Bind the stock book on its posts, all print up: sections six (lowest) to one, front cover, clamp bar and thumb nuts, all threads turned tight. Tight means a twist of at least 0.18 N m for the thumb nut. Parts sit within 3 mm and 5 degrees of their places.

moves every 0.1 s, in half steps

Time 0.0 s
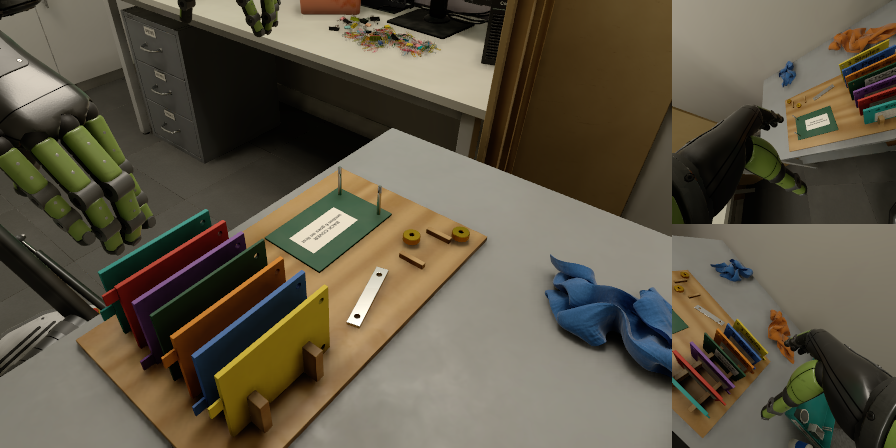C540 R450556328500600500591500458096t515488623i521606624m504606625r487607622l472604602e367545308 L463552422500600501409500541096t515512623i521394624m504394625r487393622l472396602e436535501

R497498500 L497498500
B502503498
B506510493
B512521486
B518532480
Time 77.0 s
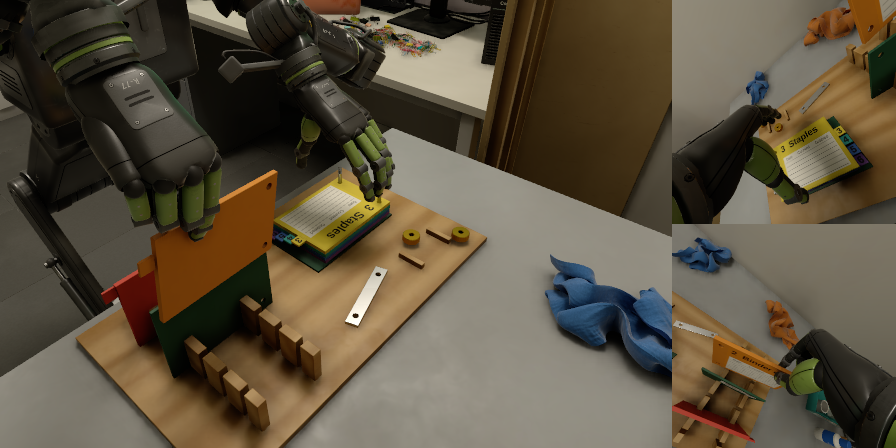C540 R468566334491599508575512435000t515539624i516555625m507545563r490542556l478542551e380540335 L500599400506600495425508566096t516519619i521387620m503386621r487384617l472389597e509589480

R531476499522500526500 L499434490472496471500t499499501m501501501
R535486504522500526500 L501442489468494467500
R540488513521500524500 L499444487466494464500t499500500
R553490536517500520500 L499446487467494462500
R564492558512502514500 L501446486467494462500
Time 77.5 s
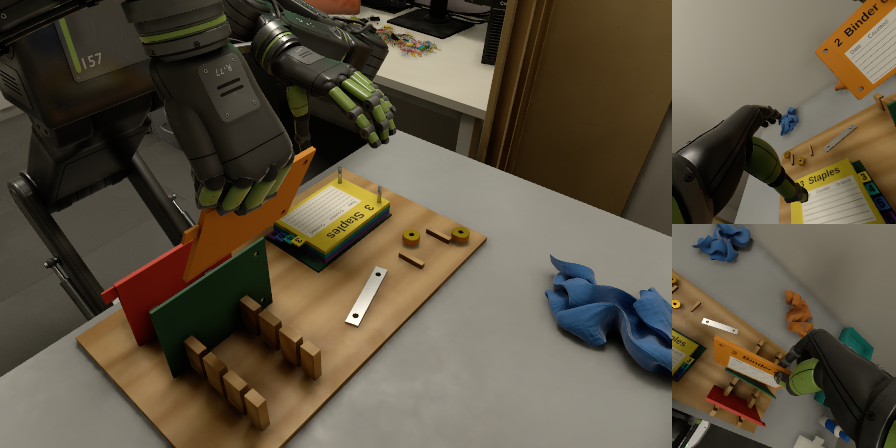C540 R479563339470592526569540440000t515539624i516555625m507545562r490542556l478542551e402534343 L501583395538587469431549553096t515519619i521387621m504387622r487386618l472389597e510586478

R565494568505502509500 L502446487466494464500e503490497
R558498566 L501448486466494464500e503492497
R543498553499500498500 L496450480467494462500e499496487
R527498534 L485456471468494464500e492502473
R512498516 L462470451474496470500e478506445
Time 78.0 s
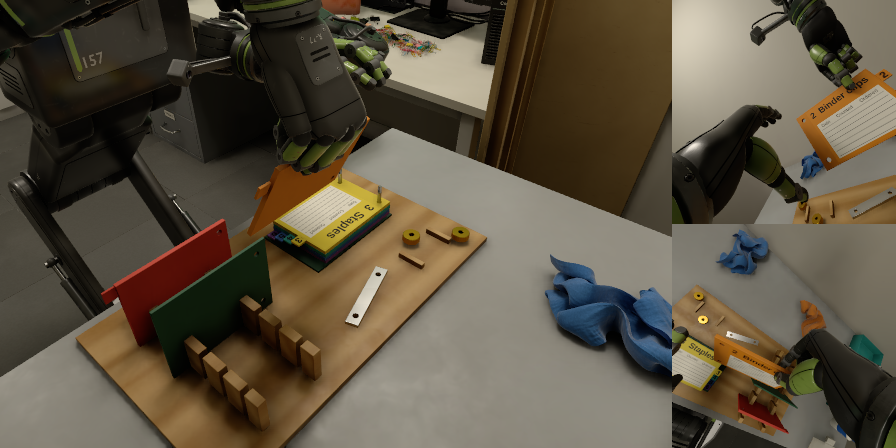C540 R492563353468591527568542440000t515539624i516555625m507545562r490542556l478542551e417532353 L501569388565557449451582530096t515519619i521387621m504387622r487386618l472389597e509585474

Rt503512496r500501499 L441486432479498479500e463510421
L433496426484498482500e453510413
L435498432488498486500e453506422
L450500448491498489500e460504442
L465500466493500492500e473500463
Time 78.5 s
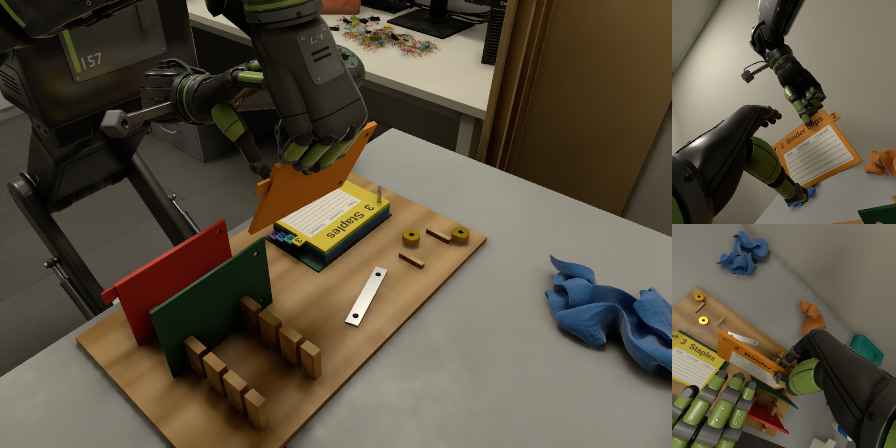C540 R492563353468591527568542440000t516539624i516554625m507545562r490543556l478542551e418532354 L486568371573541445463591519096t515519619i521387621m504387622r487386618l472389597e498586454

L484500485
hold
hold
hold
L510508499496506501500
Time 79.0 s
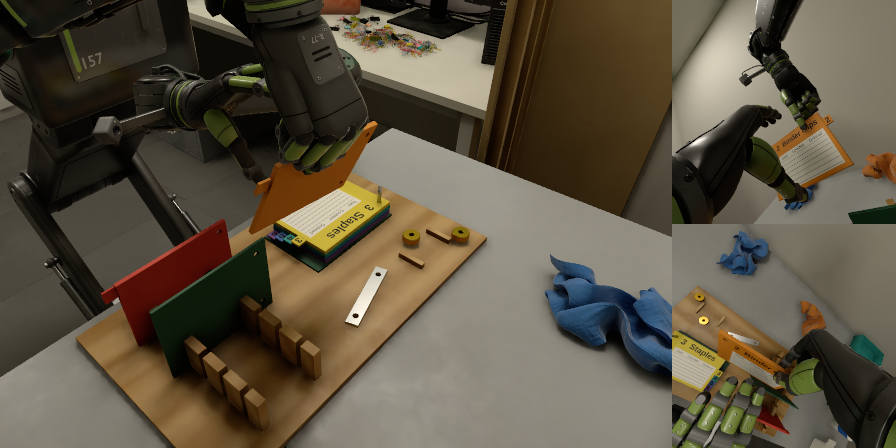C540 R492563353468591527568542440000t516539624i516554625m507545562r490543556l478542551e418532354 L485568369572540443464591518096t515519619i521387621m504387622r487386618l472389597e497586452

L522516494493510501500
L532522491493512501500
L534520487493510501500
L528516483496506501500
Rt501513496i502489496 L520510483
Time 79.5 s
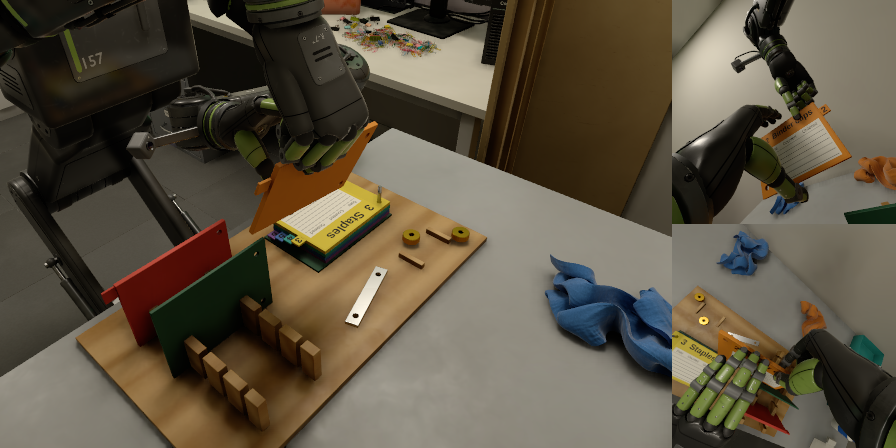C540 R492563353468591527568542440000t516539624i516554625m507545562r490543556l478542551e418532354 L493574365567537436464592516096t515519619i521387621m504387622r487386618l472389597e500588459

L511502488
L505494496
hold
hold
hold
Lt500492503i500506502m499507501
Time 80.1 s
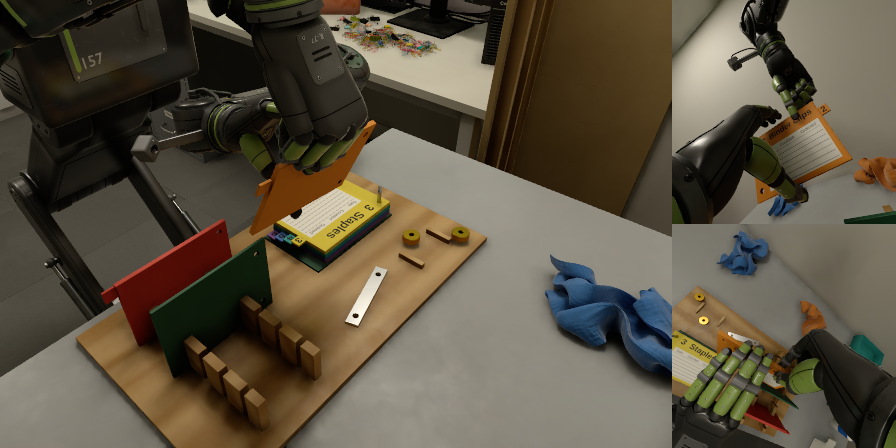C540 R492563353468591527568542440000t516539624i517555625m507545562r490543556l478542551e418532354 L494574364567537436464592516096t515519619i521387621m504387622r487386618l472389597e500588459

Lt501491504i501506503
Lt501494502i501506502m499507501
Lt501495502i501507502m500507501
Lt501497501i500507502m500507501
Li500507502m500507501
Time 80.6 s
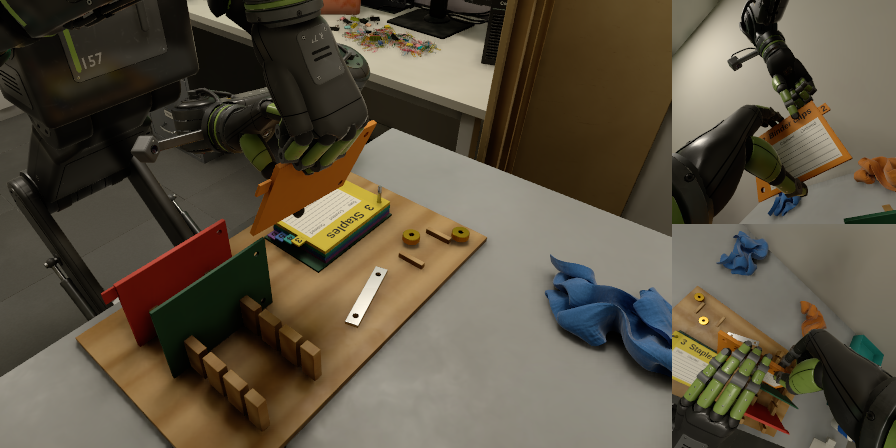C540 R492563353468591527568542440000t516539624i517555625m507545562r490543556l478542551e418532354 L494574364567537436464592516096t516514622i522396624m503396623r487386618l472389597e500588459

Li500507501m500507500
Li500506501m501507500
Lt500494502i500504501
Lm501505501
Lt499493502
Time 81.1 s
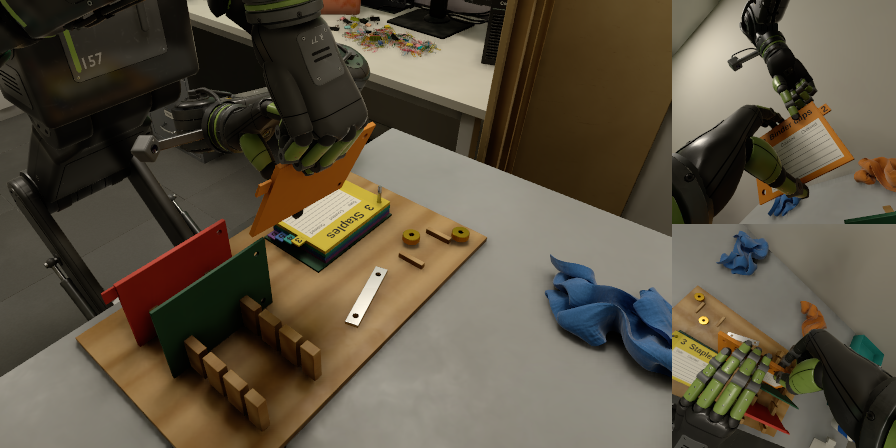C540 R492563353468591527568542440000t516539624i517555625m507545562r490543556l478542551e418532354 L494574364567537436464592516096t517516621i522399624m504399623r487386618l472389597e500588459

hold
Lt500490502i499505501m500505501
Lt500487503i500507501m500507500
hold
Lm500508500
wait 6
Rt500506498i500494498
Rt501500500i500499500
Rt500498500i500502500
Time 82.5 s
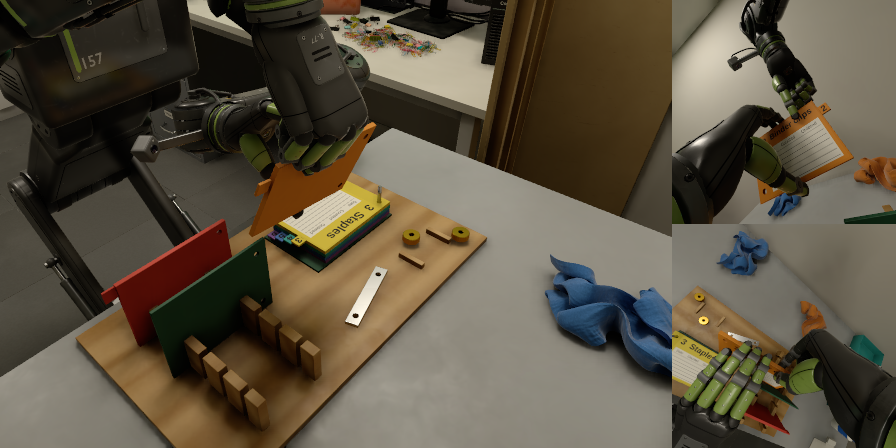C540 R492563353468591527568542440000t516538625i516556626m507545562r490543556l478542551e418532354 L494574364567537436464592516096t517514622i522398624m503399624r487386618l472389597e500588459

Rt500496500i500504500
Rt500494500i500507500m500500502r500499502l500499501
Rt499494500i499506500m500497504r500497503l501497503
Rt499496500i499503500m500500506r500498506l500499504
Rm500498506r500499504l500499503
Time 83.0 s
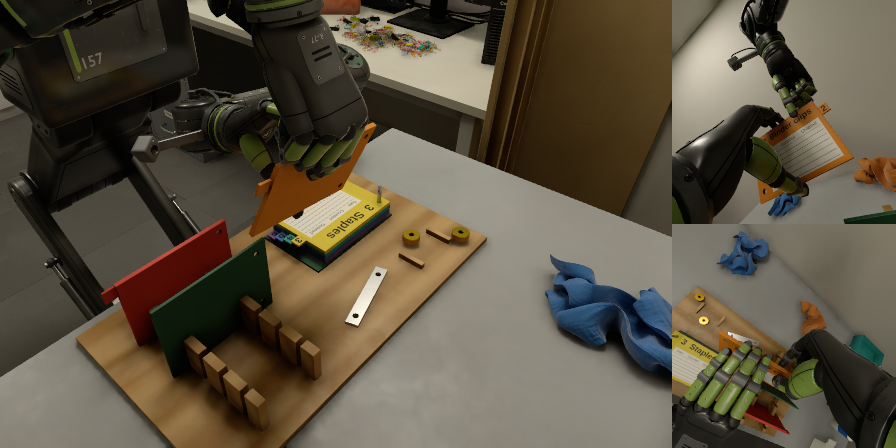C540 R492563353468591527568542440006t515531625i516563626m507543566r490540559l478540553e418532354 L494574364567537436464592516096t517514622i522398624m503399624r487386618l472389597e500588459

R498496501m499500507r500500503l501499506
R498494501m499500505r500500502
R499482496r500500502
R498466483m500501502r500500502
R481470482496500495500r500500502 L500496506501500502500e506492500
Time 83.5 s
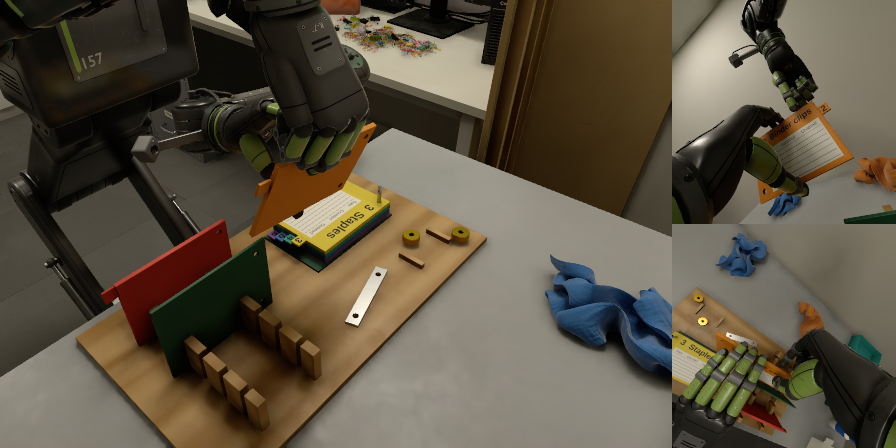C540 R492559351468591527568542440007t515531625i515562626m506543573r490540563l479539559e418530355 L494574364567537436464592516096t517514622i522398624m503399624r487386618l472389597e500588459

R455496491492500491500r500500502 L501496510504502505500
R434516497489500488500r500500502 L501496513508502506500
R418526503487500485500 L503496521513502512500
R407534506486500481500 L505496533520502520500
R403538510486498481500 L508494543525502526500
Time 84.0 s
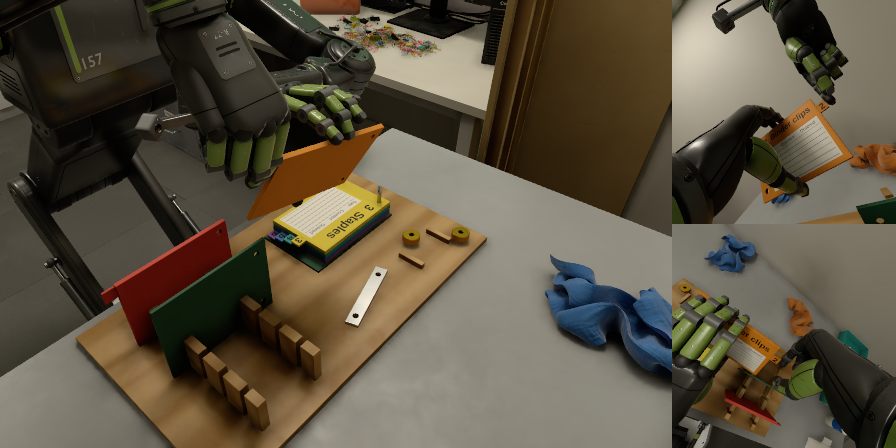C540 R475564349480597517572526436007t515531625i515563626m506544574r490540566l479539559e396535340 L495574369561550439456586526096t517514622i522398624m503399624r487386618l472389597e503586462

R400540513484498482500 L510494547532502531500e520482520
R400542513484500482500 L512498550536504532500e520478520
R400546510484500482500 L509502550536504532500e517482517
R417556509487500485500 L503516546535504534500e509490511
R443570507491498489500 L498528537536504535500e504496505
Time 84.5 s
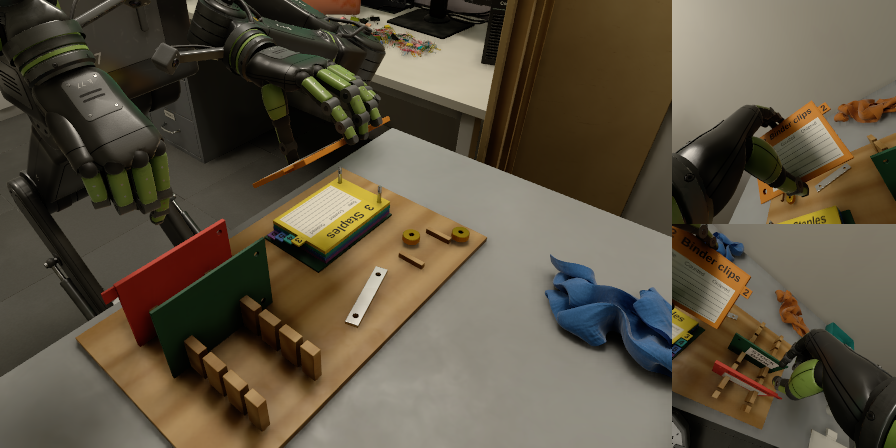C540 R450577351498600503575504434007t515531625i515562626m506544574r490540566l479539559e365544334 L496576382540582458436557551096t518514622i522398624m503399624r487386618l472389597e508583467

R468568506495498494500 L496540532536504535500e500502503
R488554505 L495544531536504535500
R498532504 L495546531536504532500
L494544529536504532500e500500500
R500500503 L495552525529502528500e508494512
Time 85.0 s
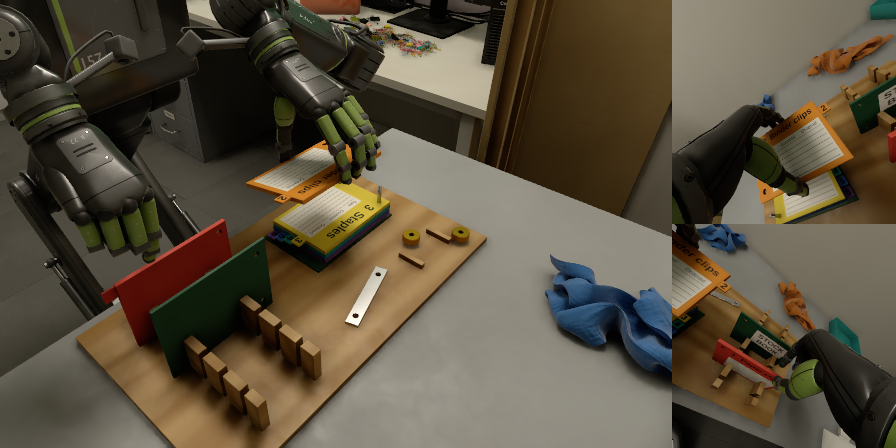C540 R446589351500600501576500434007t515531625i515562626m506544574r490540566l479539559e358550335 L494589391510599489426515566096t518514622i522398624m503399624r487386618l472389597e507584468

L497562518521502521500e506504522
L498560513513502512500
L498548507
L500530503
hold
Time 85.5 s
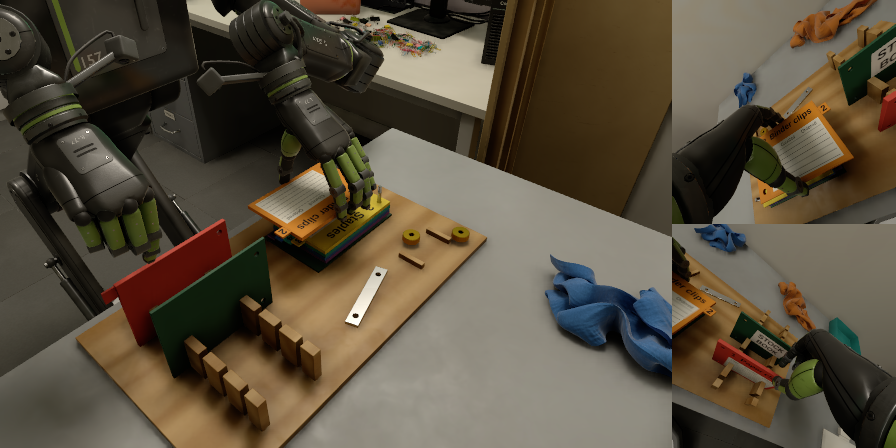C540 R446589351500600501575500434007t515531625i515562626m506544574r490540566l479539559e358550335 L493603394500600500426500567096t518514622i522398624m503399624r487386618l472389597e507587472

hold
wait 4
L500498503
R501498502
hold
hold
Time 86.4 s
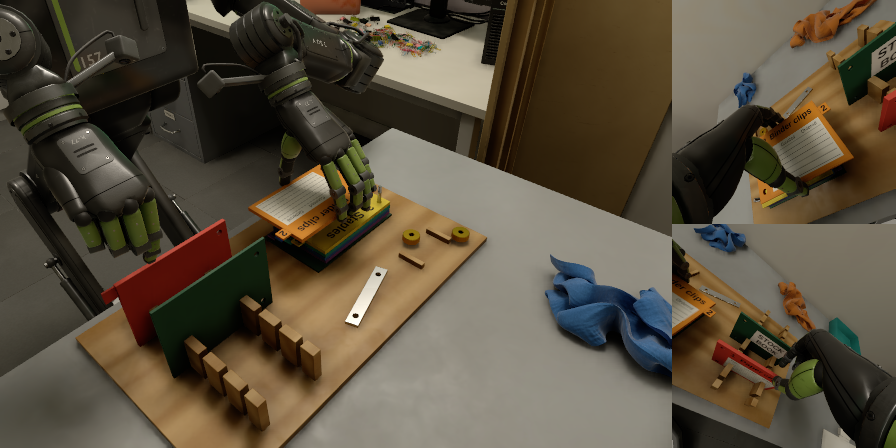C540 R446589351500600501575500434007t515531625i515562626m506544574r490540566l479539559e358550335 L493603393500600500426500567096t518514622i522398624m503399624r487386618l472389597e507587472

R500506503 L514498519
R498514501498500501500 L527500534
R500516503 L533502540
R501516502 L527502534501500502500
R500516500 L516502521
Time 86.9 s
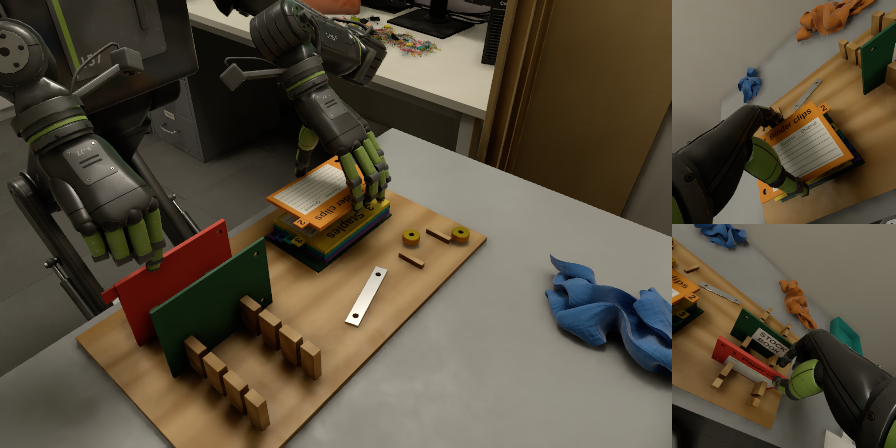C540 R447593351500600500576500434007t515531625i515562626m506544574r490540566l479539559e358551334 L499604400499600500426500567096t518514622i522398624m503399624r487386618l472389597e510587481

R497512500500502500500 L504504507
R498508501 L498506501
R500508503 L498510501
R500508503 L500512503
R500508503 L500514503
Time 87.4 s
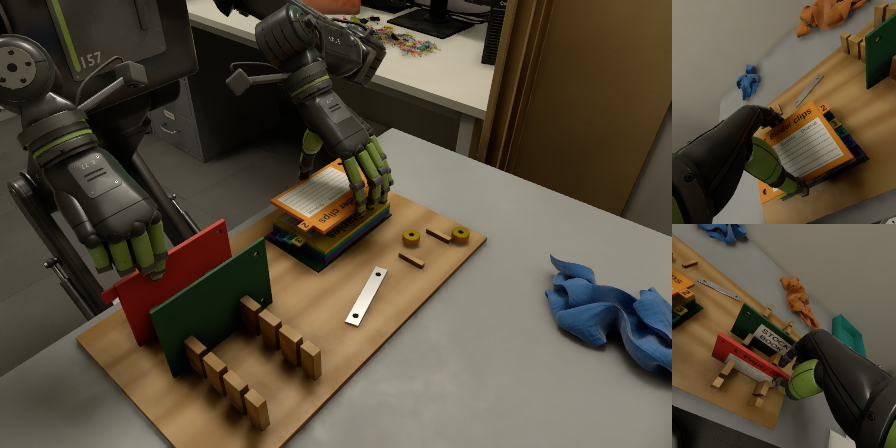C540 R446596351500600500575500434007t515531625i515562626m506544574r490540566l479539559e358553335 L499607401499600500426499567096t518514622i522398624m503399624r487386618l472389597e509589483

R498508501 L498512501
R498506501 L498508501
L498504501
L498502504
R500498503 L501502504
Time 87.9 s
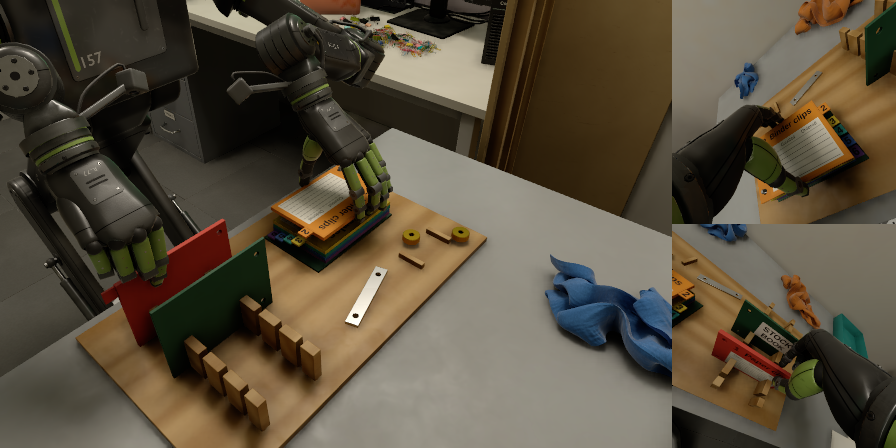C540 R446598351500600500575500434007t515531625i515562626m506544574r490540566l479539559e358554335 L499609401499600500426499567096t518514622i522398624m503399624r487386618l472389597e509590484

hold
L501502502
L500502500
L498502501
L498500501
